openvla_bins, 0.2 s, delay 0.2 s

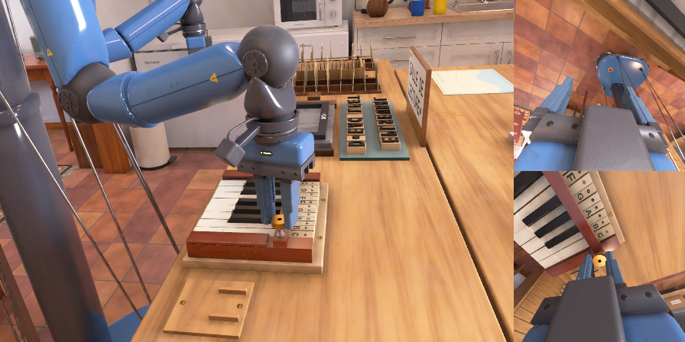R 32 63 620, 8 90 43, 88 13 -45, 25. L -161 -264 1244, 9 90 43, 17 41 -90, 94. Base. Camera 1294, -9 -90 -43

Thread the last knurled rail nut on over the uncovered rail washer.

128 130 129 128 128 128 51 128 128 128 128 128 128 255 128 128 128
